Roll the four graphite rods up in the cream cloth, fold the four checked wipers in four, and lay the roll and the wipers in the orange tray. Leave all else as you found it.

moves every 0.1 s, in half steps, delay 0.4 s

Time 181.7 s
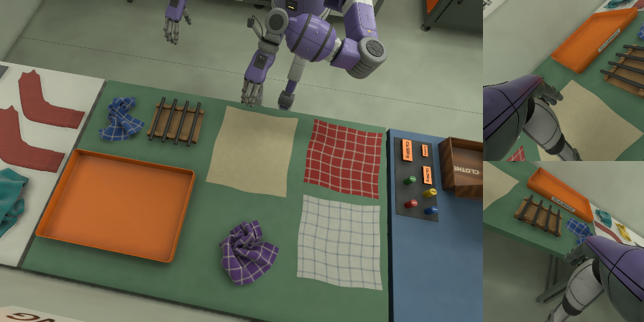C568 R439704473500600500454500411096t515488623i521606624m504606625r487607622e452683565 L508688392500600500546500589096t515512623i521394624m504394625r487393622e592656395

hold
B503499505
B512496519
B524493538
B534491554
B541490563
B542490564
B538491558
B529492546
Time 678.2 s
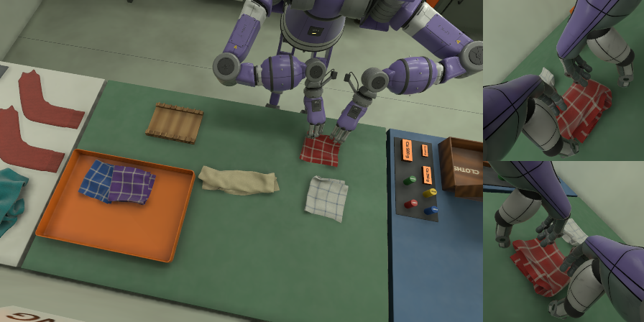C568 R567726374499600497518497402051t515514624i521580625m504580625r488580622e487684407 L590726370500600496553503585052t515487625i521420625m504420625r488419622e678665400

R500518500 L500518500
R500510500
hold
hold
hold
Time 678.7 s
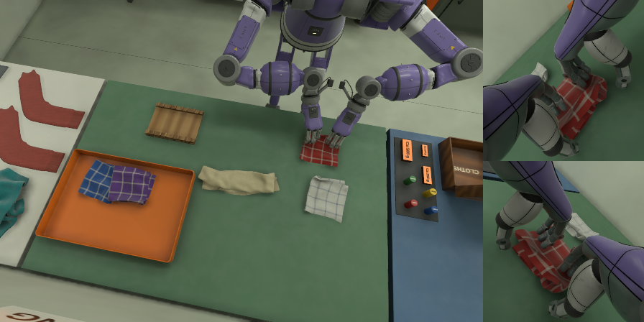C568 R567735374499600496518496402051t515514624i521580625m504580625r488580622e487687409 L590735369499600496553504585052t515487625i521420625m504420625r488419622e676668400

hold
hold
R501498498 L501500498
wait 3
R500502500
R500504500 L500504500
R500506500 L500506500
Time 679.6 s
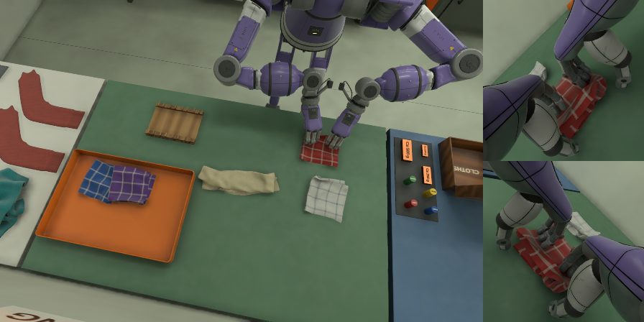C568 R567735373499600496518496402051t515514624i521580625m504580625r488580622e487687409 L590735369499600496553504585052t515487625i521420625m504420625r488419622e676668400

R500506500 L500506500
R500506500 L500504500
R500506500 L500504500
R500508500 L500506500
R500508500 L500506500
L500506500
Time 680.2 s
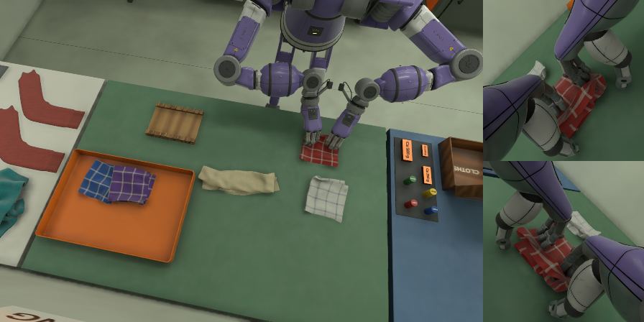C568 R567736373499600496517496402051t515514624i521580625m504580625r488580622e488688409 L590736369499600496553504585052t515487625i521420625m504420625r488419622e676669400

hold
Ri499500500 Lm500499501
Rm501501500 L500504500
Lt500499500i500500501
hold
hold
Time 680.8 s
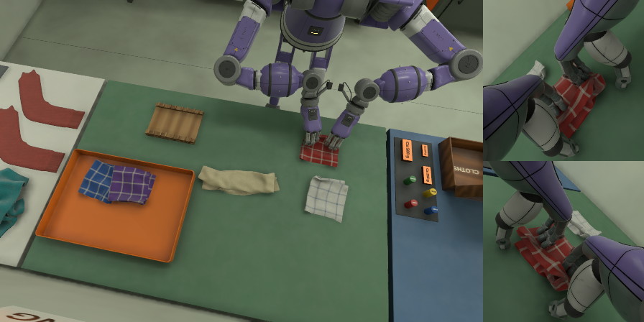C568 R567736373499600496518496402051t515514624i521580625m504580625r488580622e488688409 L590736369499600496553504585053t515487624i521420625m504420625r488419622e676669400

Rt500503500i500497500m500498500r500497500 Lt500497500i500503500m500502500r500503500
Rt500505500i500495500m500496500r500495500 L500506500500500500500t500495500i500506500m500505500r500505500
R498506499m499495500 L500506497t500495500r500505500
R498506496i500495500m500496500r500495500 L500504497t500495500i500506500m500505500r500506500
R497506493t500505500i500495500m500496500r500495500 L499504494t500495500i500507499m500505500r500506499
R497506493m500496500r500495500 L499504494t500495500i500507499m500505500r500506499
R497504493t500505500i500495500m500496500r500495500 L501504496t500495500i500507500m500505500r500506500
Rt500505500i500495500m500496500r500495500 L502504494t500495500m500505500
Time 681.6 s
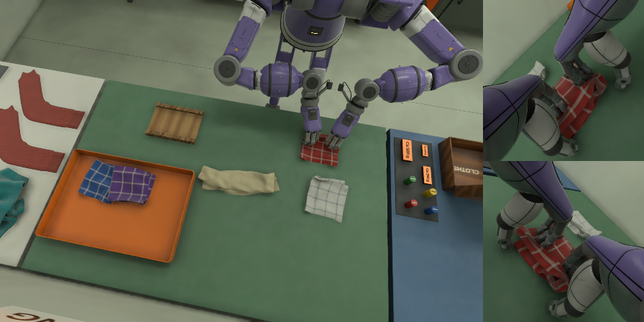C568 R567736373499600496518496402046t515515624i521576625m504577625r488576622e487688409 L589736369499600495553505585045t515484625i521424626m504424625r488424622e676669400

R496506495t500505500i500495500m500496500r500495500 L502506494t500495500i500506500m500505500r500504500
R496506495t500504500i500495500m500496500r500495500 L502506494t500495500i499507499m500505500r500505500
R496506495t500505500i500494500m500496500r500495500 L502506494t500494499i499507499m500505500r500505500
R496506495t500505500i500494500m500496501r500495500 L502504494t500494500i499507500m500505500r500505500
R496506495t500505500i500494500m500496501r500495500 L502506494t500495500i500506500m500505500r500505500
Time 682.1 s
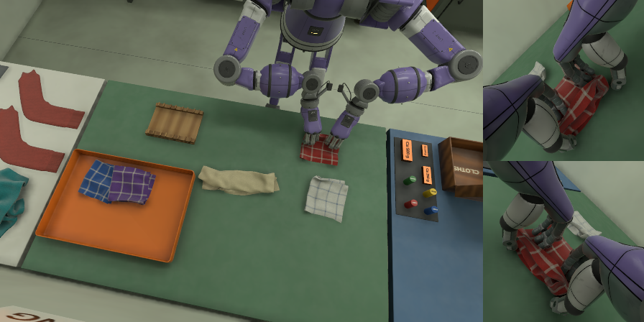C568 R567736372500600495518496402034t515521624i521570626m504570625r488567622e487688409 L589736367499600495553505584030t515477625i522432626m504432625r488433622e676669399

R496506495t500505500i499493499m500495500r500495500 L503506495t500496500i500507500m500505500r500505500
R496508495t500505500i499493499m500494500r500495500 L503506495t500494500i500508499m500505500r500505500
R493508495t500505500i499493500m500495500r500495500 L503506495t500494500i500508499m500505500r500505500
R493506495t500505500i500494500m500495500r500495500 L502506494t500494500i499504499m500505500r500505500
R493508495t500505500i500493500m499494500r500495500 L502506494t500493499m500505500r500505500
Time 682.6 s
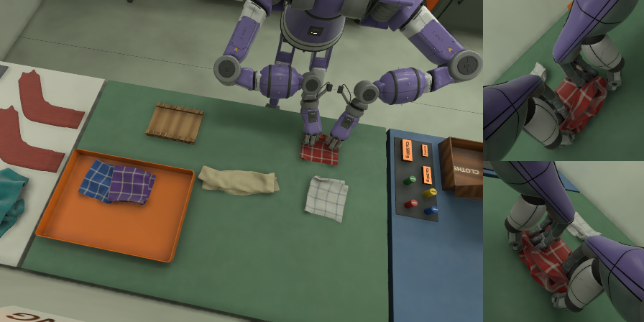C568 R567736370500600495518495402023t515527624i522565626m504565626r488560622e487688409 L588736366498600495553505584018t515471625i521438626m504439625r488441622e675669399

R493508495t500505500i500491499m499494500r500495500 L502506494t500492499m500506500r500506500
Rt500506500i499491499m500494500r500495500 L503506495t500496499m500504499r500506500
R494508498t500507499i499496498m500494499r500496500 L503508495t501491498i500505499r500502499
Rt499507499m500493499 L503506495t501487496i500508498m500503498r500501499
Rt499508499m500493499 Lt501484495i500509497m500504498
